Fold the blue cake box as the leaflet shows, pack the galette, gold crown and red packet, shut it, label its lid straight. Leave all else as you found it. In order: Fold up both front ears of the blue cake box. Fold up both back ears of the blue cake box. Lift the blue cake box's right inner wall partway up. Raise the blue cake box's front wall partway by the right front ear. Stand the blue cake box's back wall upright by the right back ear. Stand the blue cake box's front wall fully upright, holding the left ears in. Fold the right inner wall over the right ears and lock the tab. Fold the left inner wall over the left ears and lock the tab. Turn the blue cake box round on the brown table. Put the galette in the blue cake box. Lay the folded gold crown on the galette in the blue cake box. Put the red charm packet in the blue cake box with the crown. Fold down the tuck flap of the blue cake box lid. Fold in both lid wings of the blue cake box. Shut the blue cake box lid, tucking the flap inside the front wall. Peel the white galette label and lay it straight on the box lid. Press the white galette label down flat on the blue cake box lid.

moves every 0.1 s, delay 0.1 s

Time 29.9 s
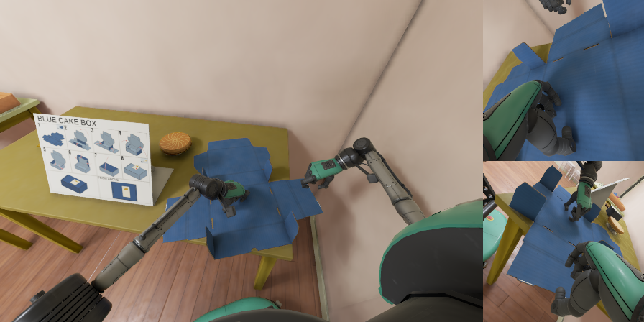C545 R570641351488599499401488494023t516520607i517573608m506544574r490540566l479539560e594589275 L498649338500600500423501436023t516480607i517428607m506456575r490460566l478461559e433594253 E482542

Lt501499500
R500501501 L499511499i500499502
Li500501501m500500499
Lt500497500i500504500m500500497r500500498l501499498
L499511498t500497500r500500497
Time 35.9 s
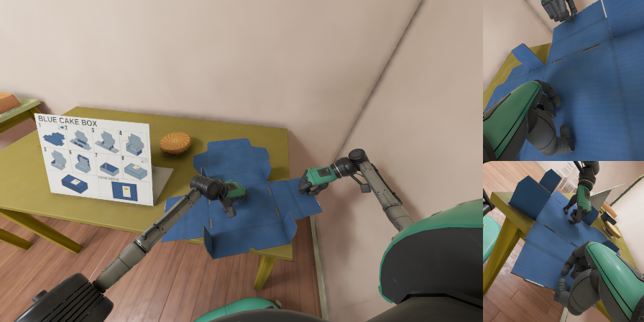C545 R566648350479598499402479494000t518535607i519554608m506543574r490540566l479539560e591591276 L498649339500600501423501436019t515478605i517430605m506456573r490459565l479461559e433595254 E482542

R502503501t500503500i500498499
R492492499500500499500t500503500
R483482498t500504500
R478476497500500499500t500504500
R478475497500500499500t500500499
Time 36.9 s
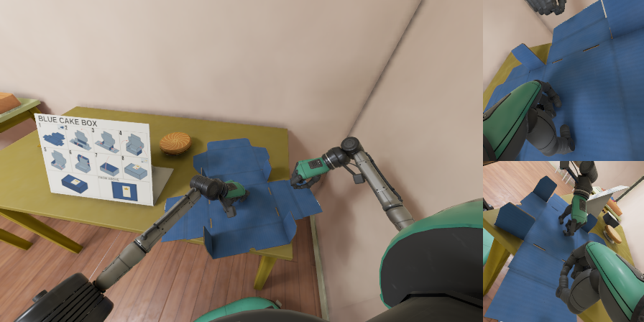C545 R553633348485599500401485494000t517540606i520551608m506544572r490540564l478539557e592593271 L498649339500600501423501436019t515478605i517430605m506456573r490459565l479461559e433595254 E482542

R478476498500500495500r500501498l500501498
R476479497500500495500
R473484496500500495500
R471489496500500495500
R470493496500500495500
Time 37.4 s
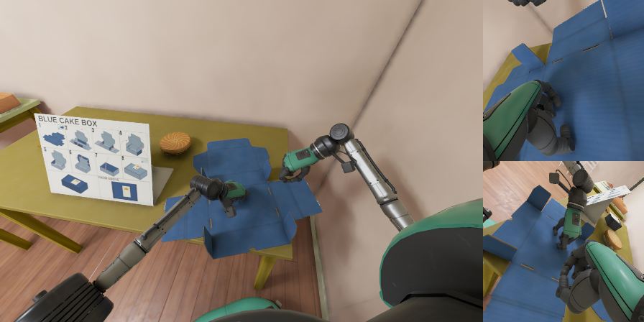C545 R541622345494600500400494494000t517540606i520551608m506544569r490541561l478540555e591592273 L498649339500600501423501436019t515478605i517430605m506456573r490459565l479461559e433595254 E482542

R471497496500500495500
R473499496500500495500
R483500498
Rt500501499
hold
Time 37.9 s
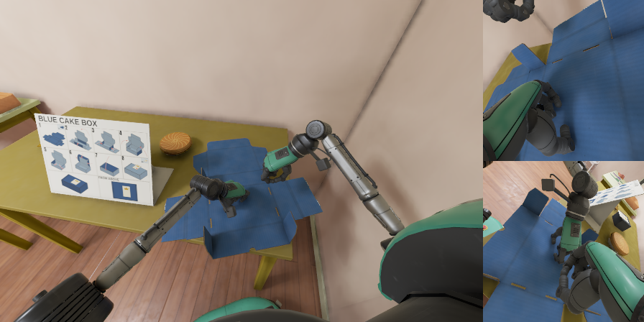C545 R528619342503600500400503494000t517540606i520551608m506544569r490541561l478540555e587593277 L498649339500600501423501436019t515478605i517430605m506456573r490459565l479461559e434595254 E482542

hold
R525508507500503508500t500499500i500501500l501500500
R550515513500505515500t500493503i499510501m500500502r500500502l500500502e513502478
R563519515500506518500t499484501i498519501m500500505r500501503e511502479
R562520515500506518500t499484500i497520500m500500505r500501503
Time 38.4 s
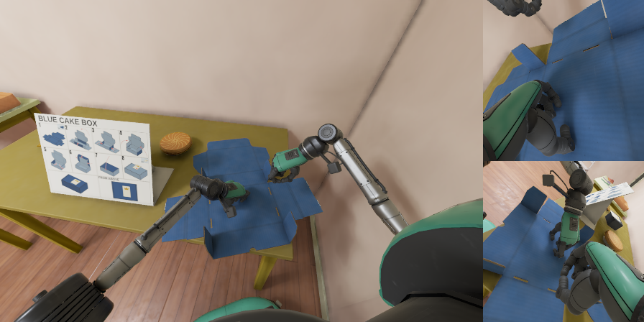C545 R537622345492600501400492498000t517538606i520554608m506544569r490541561l479540555e591594272 L498649339501600501423501436019t515478605i517430605m506456573r490459565l479461559e434595254 E482542

R556523514500506517500t500488500r500500502l500500502
R548526512500505515500t500495499r500500502
R540531510500505513500r500499501
R533535509501505511500r500499501
R521535505501504508500r500499501l501499501
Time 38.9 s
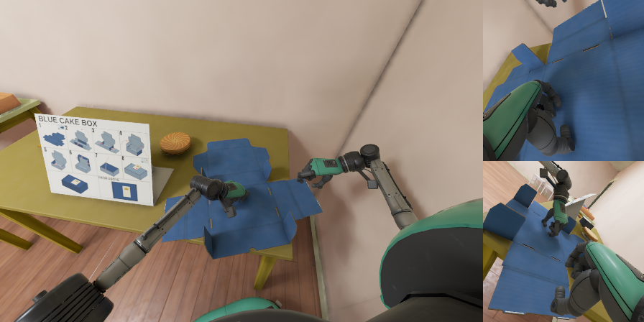C545 R563635351463593503408463508022t517521606i517573608m506544574r490541565l478540558e592593271 L498649339500600501423501436019t515478605i517430605m506456573r490459565l479461559e433595254 E482542

R510532503500502505500
R502528502500501503500
R498524501
R492515499500500501500
R486505498500500500500
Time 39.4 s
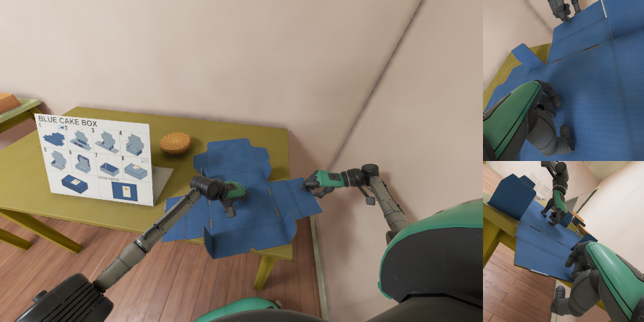C545 R568650352453588506412453511022t517521606i517573608m506544574r490540566l479539559e588592278 L498649339500600501423501436019t515478605i517430605m506456573r490459565l479461559e433595254 E482542

R485496498
R487491498
R491485500500499500500
R494481500
R494478500500498501500
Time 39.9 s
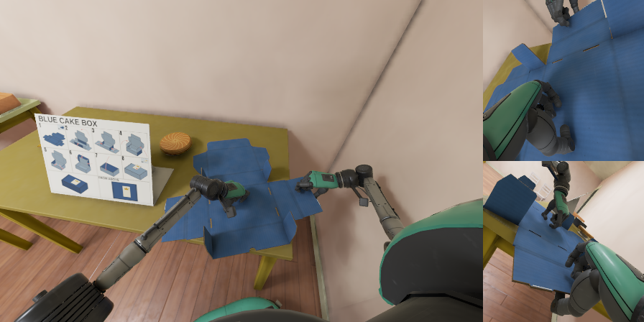C545 R562648351454588506412453511023t517521606i517573608m506544574r490540566l479539559e587595273 L498649339500600501423501436019t515478605i517430605m506456573r490459565l479461559e433595254 E482542

R492478499500497501500
R490478499500496501500
R489479498499496502500
R487480498499495502500t500500501
R484482498500495501500
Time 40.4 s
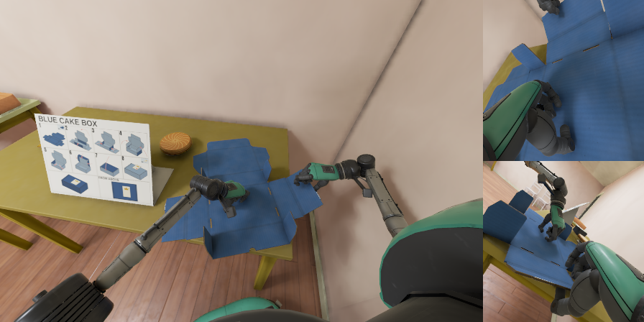C545 R557636350452588503413452506023t517521606i517573608m506544574r490540566l479539559e588596271 L498649339500600501423501436019t515478605i517430605m506456573r490459565l479461559e433595254 E482542

R482483497500495500500
R481484496500495500500
R480486497500495499500
R480489497500496499500
R486494498t500501499
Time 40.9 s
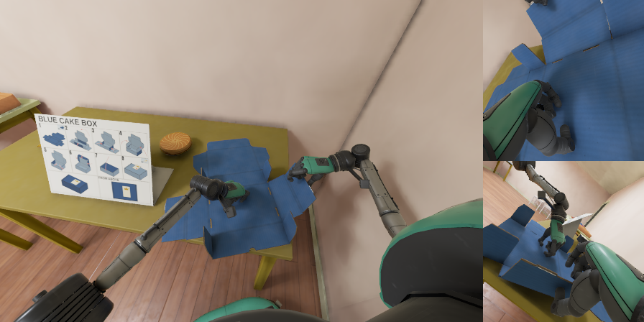C545 R548627347452588499412452497024t516520607i517573608m506544574r490540566l479539559e587596271 L498649339500600501423501436019t515478605i517430605m506456573r490459565l479461559e433595254 E482542

R493500500499499500500t500502499
Rt501503499
hold
R499503501t500501499i500497500
R500503501499501499500i500495500
R501503501499500496500
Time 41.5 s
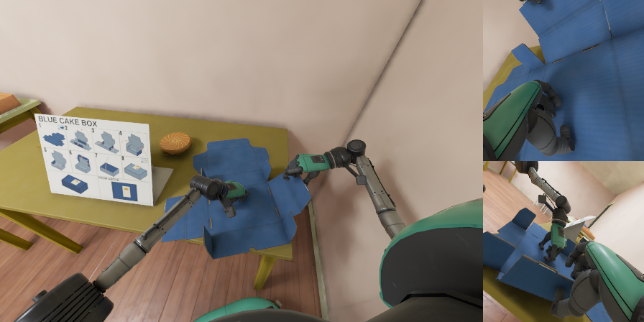C545 R545624347453588498412453495025t516518607i517573608m506544574r490541566l479539559e586596271 L498649339500600501423501436019t515478605i517430605m506456573r490459565l479461559e433595254 E482542

R502503501499500494500t500501500i500495500
R503502502500501494500i501495500
R503501502500501494500i501495500
R503500502500500494500i501495500
R503500502500500494500i500495500
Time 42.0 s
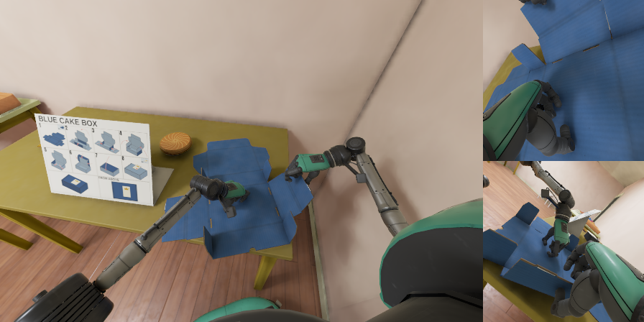C545 R547625347462592498408462496020t516519607i518565608m506544574r490540566l479539559e588595271 L498649339500600501423501436019t515478605i517430605m506456573r490459565l479461559e433595254 E482542

R504500502501500494500i500495500
R503500501500500494500i500495500
R503500501500500494500i501495500
R503500501500500494500i501495500
R503500501500500494500i501495500
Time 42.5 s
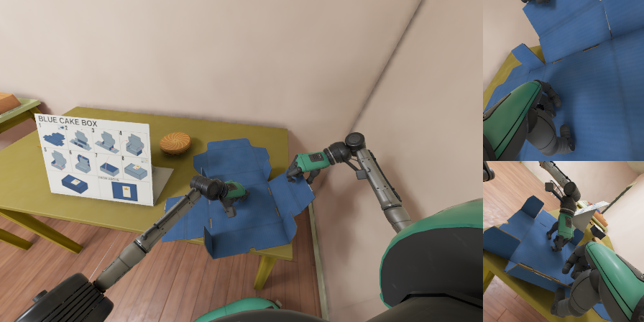C545 R549625347472596499404472495017t516519607i518558608m506543574r490540566l479539559e590594271 L498649339500600501423501436019t515478605i517430605m506456573r490459565l479461559e433595254 E482542

R503501502500500494500i500495499
R503500502500500494500t501506498i501496497m500500499r500500499
Rt501513496i502492493m500500497r500500497l500500498
R500501501500500498500t502519494i503487490m500500497
R493507500500500496500t502517494i503488491m500500497r500500497l501500497
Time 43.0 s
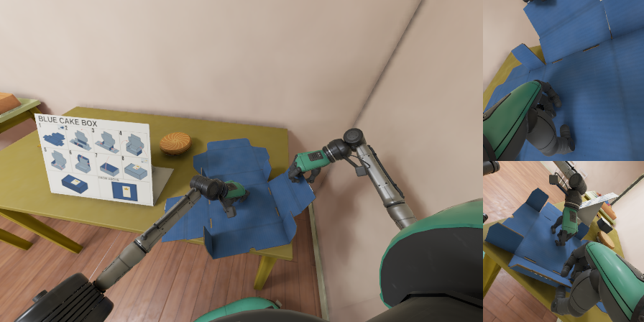C545 R550625347482598499402482495007t517524606i520550605m506543573r490540565l479539559e592593272 L498649339500600501423501436019t515478605i517430605m506456573r490459565l479461559e433595254 E482542

R487510498500500492500t502515495i503487493m500500497r500500497
R482502498501500492500t502518492i503485491m500500497r500500497l501501498
R479492497500500494500t503517490i504484488m500500497r500500497l500500498
R476486497500500496500i504483485m500500497r500500497l500500498
R474486497500500497500i505482483m500500497l500500498
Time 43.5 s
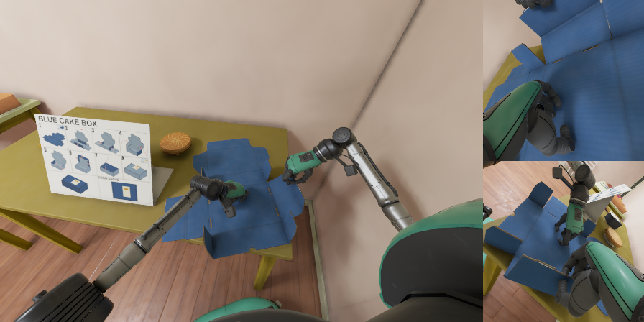C545 R545625346493600500400493495000t516533607i520547607m506544568r490540561l479540555e591593272 L498649339500600501424501436019t515478605i517430605m506456573r490459565l479461559e433595254 E482542

R472490497500500497500m500500497r500501497l500501498
R471495497500500497500
R471499497500501496500
R473501497500501496500m500501498r499501499l500501499
R483503498
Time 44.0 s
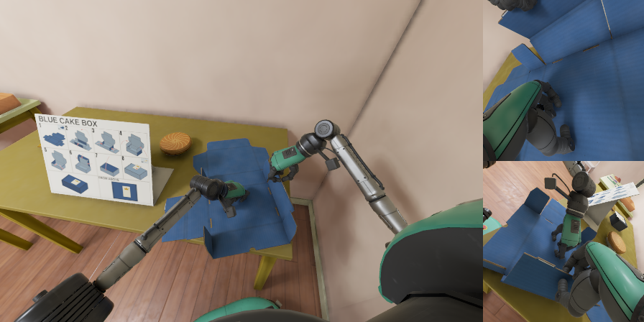C545 R532619343501600501400501494000t516534607i520549608m507544564r491541557l479541552e588593276 L498649339500600501424501436019t515478605i517430605m506456573r490459565l479461559e433595254 E482542

R493504500
Rt503514490r500502499
hold
R500505502t503512494i504484487r500501500
R505504503499500502500t501504498i501494496r500499500
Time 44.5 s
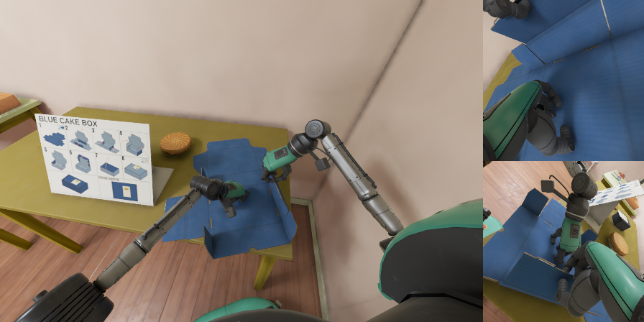C545 R527619342503600501400503494000t516534607i520549608m507545562r490543556l478542551e587593277 L498649339501600501423501436019t515477605i517430605m506456573r490459565l479461559e433595254 E482542

R511504504499500504500t500499500i500500501
R514504505499500504500t500498500i500501501r500499500
R515503505499500504500t500497500i499501500
R515502505499500504500t500497500i500502500
R515500504500500504500t500495500i499506500m500499502r500500502l500499501
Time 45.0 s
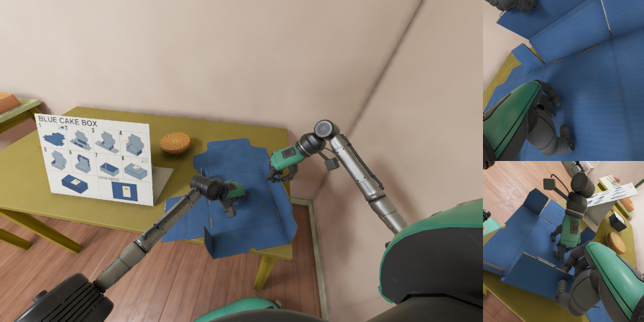C545 R533619344498600500400498494001t516531607i520550609m507545562r490542556l478542551e589593275 L498649339501600501423501436019t515478605i517430605m506456573r490459565l479461559e433595254 E482542

R515498504500500503500t500490501i498515500m500499506l500500503
R515496505499500503500t500488499i497515499m500499508r500499506l500499503
R515492505t500489499i498510499m500499507r500499504l501497504
R515488504500500502500t500496499m500500506l501498504
R513483500501501501500t500501500r500500502l501499503
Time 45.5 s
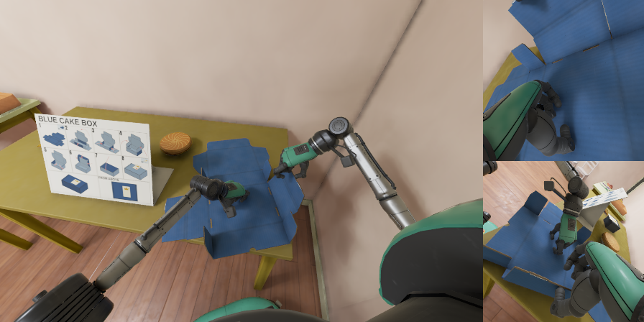C545 R541616345493600500400493494022t516518606i517567608m507543571r490541562l479539556e591592275 L498649339501600501423501436019t515478605i517430605m506456573r490459565l479461559e433595254 E482542

R510481491502502500500t500504500r500500502
R504492471506504500500t500505500r500500502l500500502
R499506451510506500500t501505500r500500502e508516436
R496513440512508500500t501505500r500500502e500517417
R496515440512508500500t501504500r500500502e492510411
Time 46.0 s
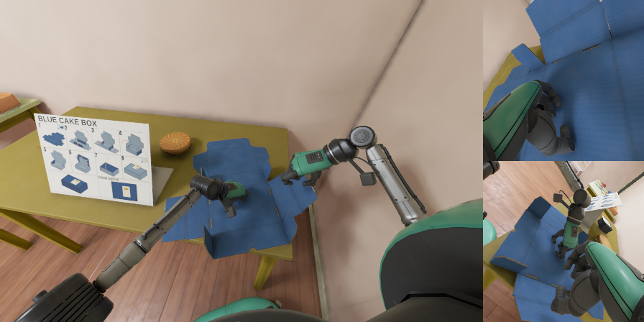C545 R544613331492599512400492501017t517523607i517567608m507544574r490541565l479539559e596593260 L498649339500600501423501436019t515478605i517430605m506456573r490459565l479461559e433594254 E482542

R497519452509506499500t500503500e488501422
R498525466506504499500
R499531483
R500533495
R500522501
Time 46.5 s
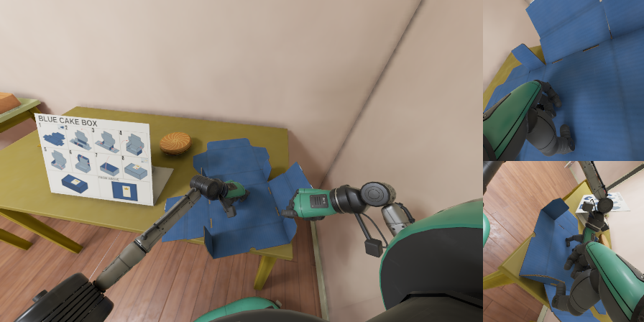C545 R543625313495597525401493508014t517527607i517567608m507544574r490541566l479539559e591595224 L498649339501600501423501436019t515477605i517430605m506456573r490459565l479461559e434595254 E482542

R501509502
R500502501500500500500
hold
R500500501
hold
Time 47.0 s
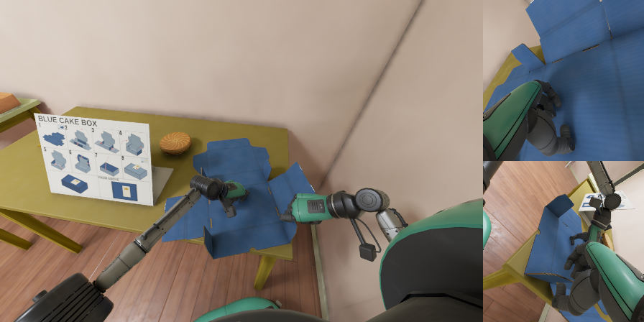C545 R543629313495597525401493508014t517527607i517567608m507544574r490541566l479539559e590595223 L498649339501600501423501436019t515478605i517430605m506456573r490459565l479461559e433595254 E482542

hold
hold
hold
R500500501
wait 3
R500502502t501504500i501495500
R500504502
R500505501t500503500i500495500
R501505501t500502500i500495500
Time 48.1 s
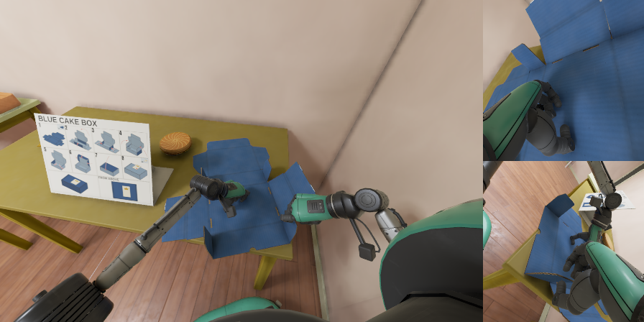C545 R543629313495597525401493508008t518530607i518563608m507544574r490541566l479539559e590595223 L498649339501600501423501436019t515478605i517430605m506456573r490459565l479461559e433595254 E482542

R501505501t500502500i501495500
R500505501t500502500i501495500
R500505501t500503500i501495500
R500504501t500504500i500495500
R500504501i500495500
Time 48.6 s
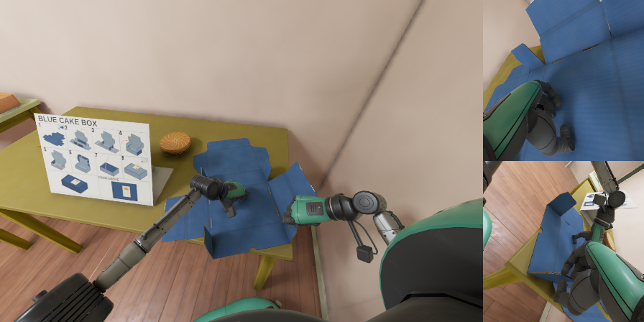C545 R543632313495597525401493508001t518533607i519556608m507544574r490541566l479539559e590595222 L498649339501600501423501436019t515478605i517430605m506456573r490459565l479461559e433595254 E482542

R500504501t500503500i500496500
R500504501t500499500i500499500
R501504501t501506495i502493495m500500499r500500499l500500499
Rt502514491i503487490m500500497r500500497l501501498
R499502503t503520487i504482486l501500497
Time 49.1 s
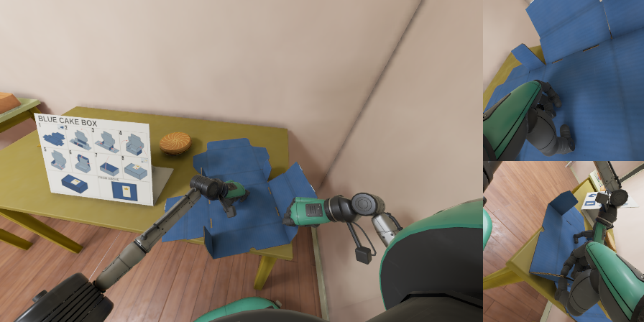C545 R543633313495597525401493508000t517536606i520552608m507544573r490541565l479539559e590595222 L498649339501600501423501436019t515478605i517430605m506456573r490459565l479461559e433595254 E482542

R493497513500498500500i503483487m500500497r500500497l501501497
R487492524500496500500i503482487m500500497r500500497
R487494532500496500500t504519489m500500497r500500497l500500498e499512541
R489498536500496500500i504482487m500500497r500500497l500500498e497510542
R491504537500496500500m500500497r500500497l500500498e496508542
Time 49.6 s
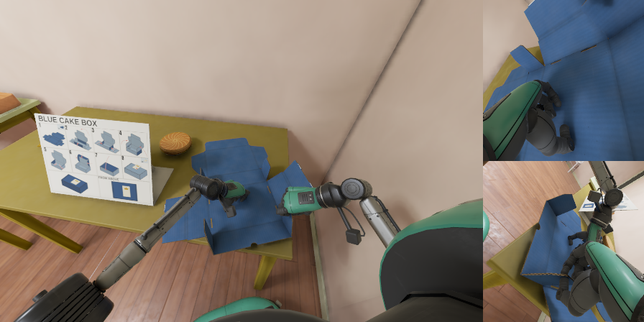C545 R538630321493597525400492503000t516537605i520551607m507544568r490540561l479540555e590598233 L498649339501600501424501436019t514477605i517429605m506456573r490459565l479461559e433594254 E482542

R492510537500495500500e495505540
R493516535500495500500m500500497r500501498l500501498
R494520532500496499500
R495524527500496500500
R496524522500496500500m500501498r499501498l500501499
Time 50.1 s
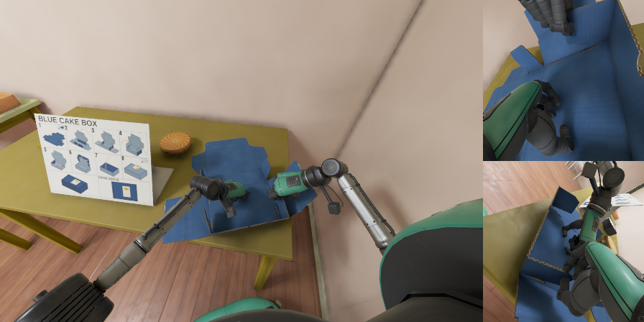C545 R534636338491597523400493494000t515537605i519551608m507544564r491541558l479541552e588600253 L498649339501600501423501436019t514477604i517429605m506456573r490459565l479461559e433595254 E482542

R498516514
hold
R499501503501500500500
hold
R500499501t504515492i503487490r500501500
R502492497501501500500t502505498i501495497
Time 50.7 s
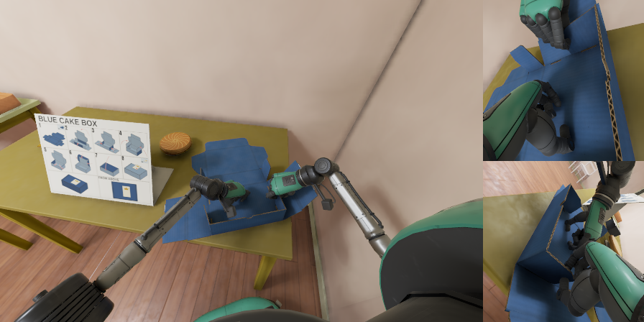C545 R533641342490597523401492490000t516537605i519551608m507545562r490542556l478542551e585601258 L498649339501600501423501436019t514477604i517429605m506456573r490459565l479461559e433595254 E482542

R505485491500502500500t500499500i500501500r500499500
R506481487500503500500t500498500r500499500
R506482486t500498500i500502500
R506484486500502500500t500497500i500503500
R506484486500503500500t500494501i499507500m500500502r500500501l500499501
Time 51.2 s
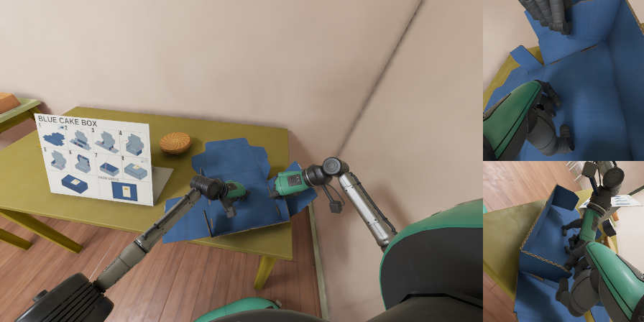C545 R536634337491597524401492493000t516535605i519552608m507545562r490541556l478542551e589600253 L498649339501600501423501436019t514477604i517429605m506456573r490459565l479461559e433595254 E482542

R504477490t500490501i498514500m500499506r500499502e504498492
R502468497499501500500t500492502m500499508r500499506l501498505e503498503
R499467510t501497500m500499507r500499505l501499504
R496472524t501501500m499500506l501498504
R492485542r500500502l501499503
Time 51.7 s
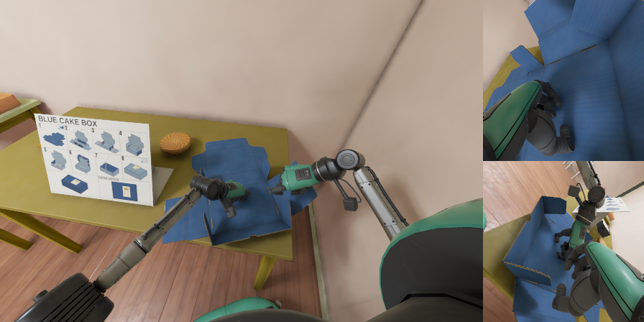C545 R537620334492597525400492496015t516525607i518566608m507544570r490540561l479540555e591598252 L498649339501600501423501436019t514477604i517429605m506456573r490459565l479461559e433595254 E482542

R488495557500501500500r500500502
R487501564m500500501r500500502l500500502e479493555
R487502565500501500500r500500502e474490554
R487502564501501500500r500500502e471486552
R488503562501501500500l500501501
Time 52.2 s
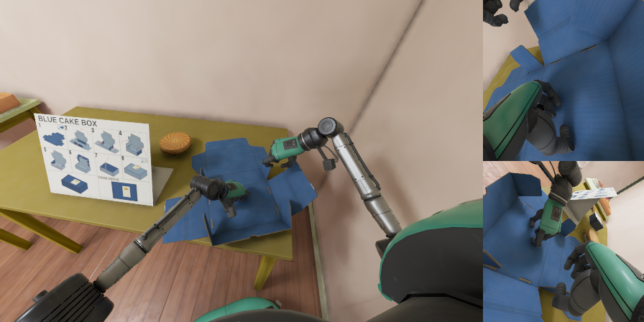C545 R531617361492597523400492497013t517527606i517567608m506543574r490540565l479538559e583594279 L498649339501600501423501436019t514477604i517429605m506456573r490459565l479461559e433595254 E482542

R490512548501501500500
R493522531
R497532515
R499534505
R500524501
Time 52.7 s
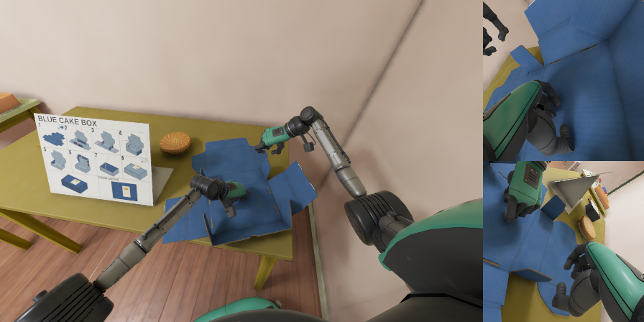C545 R527624382492597524400492498013t517527606i517567608m506543574r490540566l479539559e572588295 L498649339501600501423501436019t514477605i517429605m506456573r490459565l479461559e433595254 E482542

R500510500
hold
hold
R500504501t500503500i500497500
R500507501t500505500i500495500
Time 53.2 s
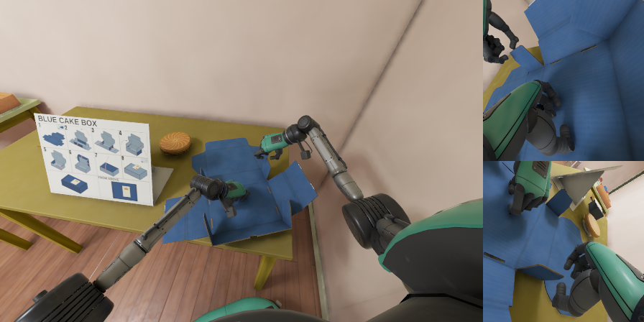C545 R527630382492597524400493498013t517527606i517567608m506543574r490540566l479539559e571589294 L498649339501600501423501436019t514477605i517429605m506456573r490459565l479461559e433595254 E482542

R500509501
R500508501i501495500
R500508501i501495500
R500507501t501501500i501495500
R500506501t500502500i500495500
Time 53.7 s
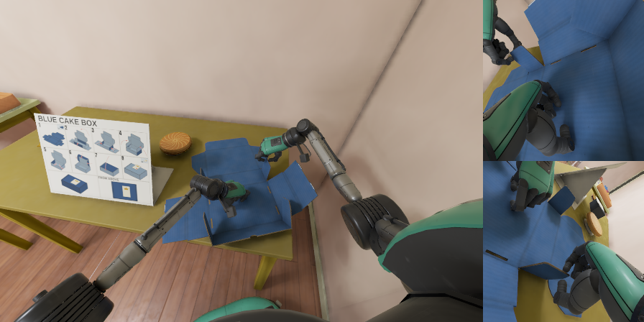C545 R527634382492597524400492498005t517532606i518561608m506543574r490540566l479539559e571589293 L498649339501600501423501436019t514477605i517429605m506456573r490459565l479461559e433595254 E482542

R500505501t500503500i500495500
Rt500504500i500495500
R500501499i500499500
R500495488503499500500t500503500
R501489476506498500500t500503500
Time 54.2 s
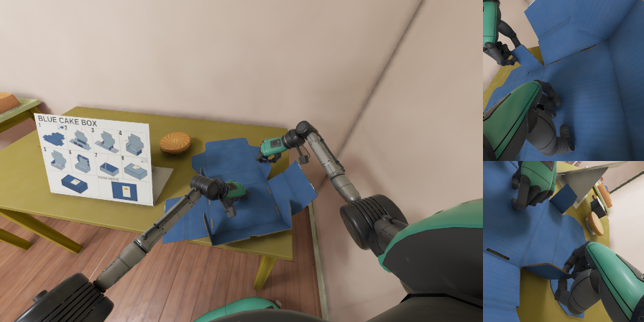C545 R527635382492597524400492498000t518536607i519555609m506543574r490540566l479539559e570590293 L498649339501600501423501436019t514477605i517429605m506456573r490459565l479461559e433595254 E482542

R504490467508498500500t500503500
R507495464508497501500t501501498i501497498
R508502464507497501500t501507495i502491495m500500498r500500498l500500498
R508509465507497501500t502514490i503485490m500500497r500500497
R507514468507497501500t503519487i503483488m500500497l501500497
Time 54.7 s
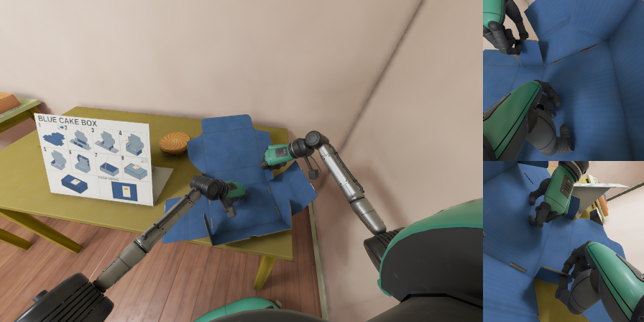C545 R529631367490592537401492493000t517538606i519553607m506544573r490540566l479539559e581597276 L498649339501600501423501436019t514477605i517429605m506456573r490459565l479461559e433595254 E482542

R505518471507497500500m500500497r500500497
R504520476506498500500t504519487m500500497r500500497l501501498
R503521482504499500500m500500497l501500498
R502519490502499500500m500500497r500500497l500500498e497505484
R501516497i503483489m500500497l500500498
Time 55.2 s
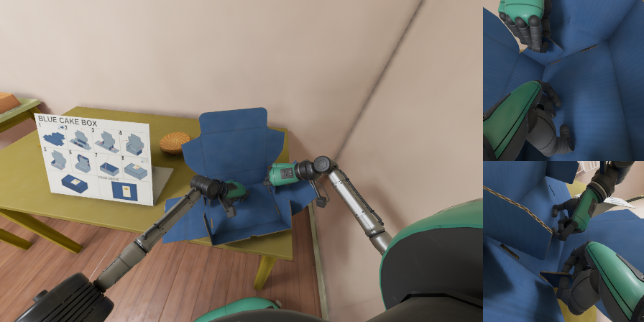C545 R531638354488587548401492489000t516539606i520553606m506544567r490540561l479540555e587600259 L498649339501600501423501436019t514477604i517429605m506456573r490459565l479461559e434595254 E482542

R501512501
Rm500501498r500501498l500501498
hold
hold
Rt505519488r500501499l500501499 L497492499500499499500
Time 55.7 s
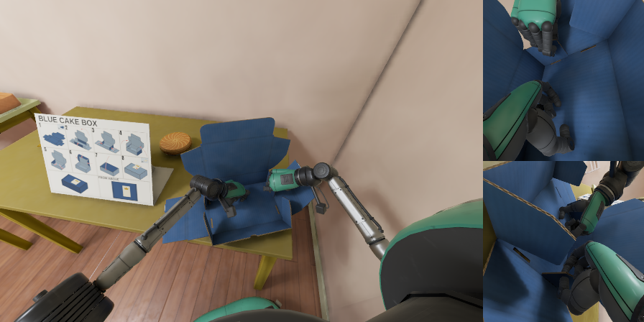C545 R532641352488587548401493488000t516539605i520553606m506545563r490541558l479541552e586601257 L498649339501600501423501436019t514477604i517429605m506456573r490459565l479461559e433595255 E482542

L496472499501498498500
L496453500503500495500i500499501m500500501r500500501l500500501
Rr499501499 L495446497504502494500t501501500
L495442494506504493500m500500501
L494442491507506492500
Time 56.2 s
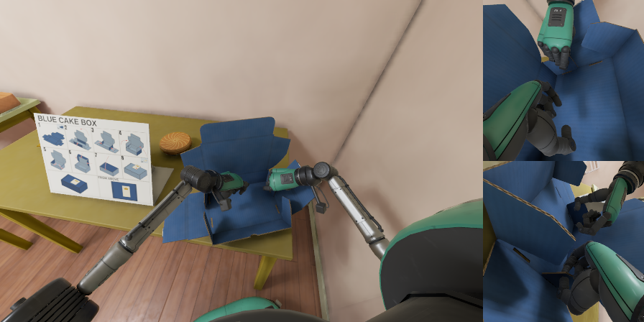C545 R532640352488587548401493488000t516539606i520553606m506545563r490542557l478542551e586601256 L496633338507600505424508436022t516479606i517427607m506456574r490459566l479461559e427594252 E482542

L488451484510508492500
L481464476514510492500
L472484464521513491500
L464500455527515491500
L464508455527514492500e452487430
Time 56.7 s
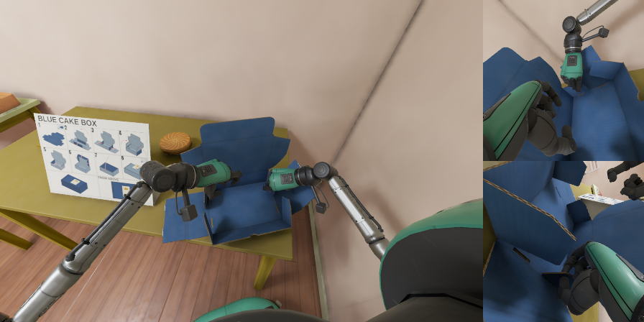C545 R531641352487587548401492488000t516539605i520553606m506545563r490542556l478542551e585601256 L489611327523594527418533454022t517479606i517427608m506456574r490459566l479461560e411594238 E482542

L468509462524512493500e462480441
L473509470519510494500
L483506483512506497500
hold
hold
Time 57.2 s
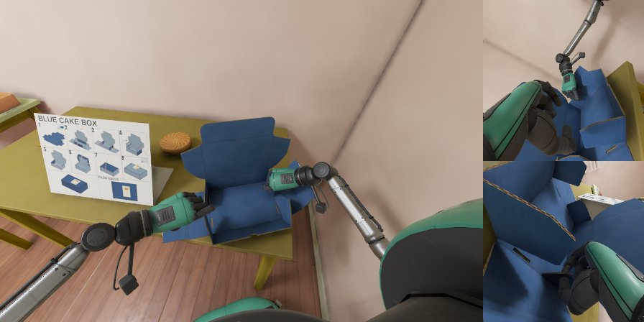C545 R532641353488587548401493488000t516539606i520553607m506545563r490542556l478542551e586601257 L475613310540574554416553488022t517479606i517427608m506456574r490459566l479461560e395588210 E482542

hold
Li500499501
Lt515492504i499489505m500500508r500500502
Lt538473501i501467508m498487535r499501517l501502506
Lt548453489i503443496m497441550r496473549l495490532
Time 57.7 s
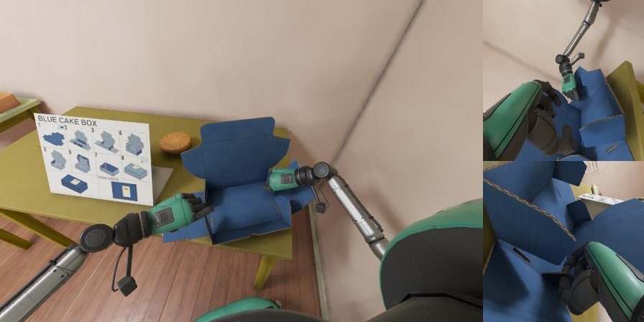C545 R532641353488587548401493488000t516539606i520553607m506545563r490542556l478542551e586601257 L475613310540574554416553488023t520478607i516424610m506457576r490459566l479461560e396588210 E482542

Lt535441473i510446485m498398523r492421545l486454543
Lt505442466m500410495r493401514l479422521
Lt490460474i507486489l483431496
Lt486480487l495463485
Lt491493497m501493493r500490491l501490492
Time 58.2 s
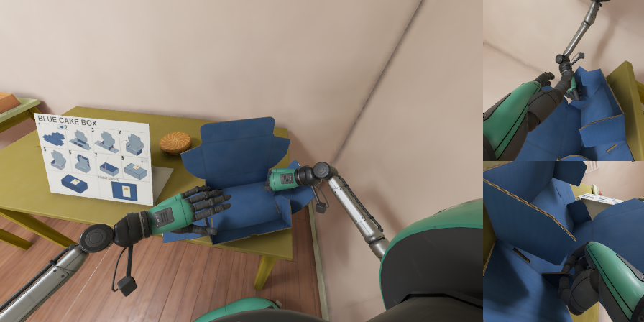C545 R532641353488587548401493488000t516539606i520553607m506545563r490542556l478542551e586601257 L475613310540574554416553488031t565403577i526359599m504355609r482366608l460391597e395588210 E482542

L500505502501500500500i500499499r500494493l502494494
L498521506507500501500t498500501m500496496l501495495
L496536511512500503500t499500500m500498498
L496542513513499503500
Rt506519488r500501499 L496539515510499503500
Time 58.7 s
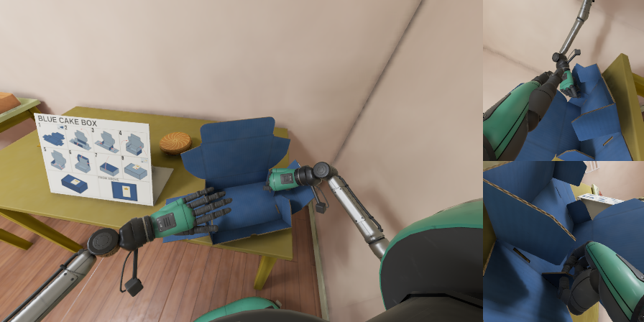C545 R532641353488587548401493488000t516539606i520553607m506545563r490542556l478542551e586601257 L474621312539569561415553493029t555396574i527356597m504347602r482356597l460377585e400592208 E482542

L495529517501500501500
L495519520493500499500
L496515521485500497500
L497516521480500496500
L498517521477500495500t501500500e500495538
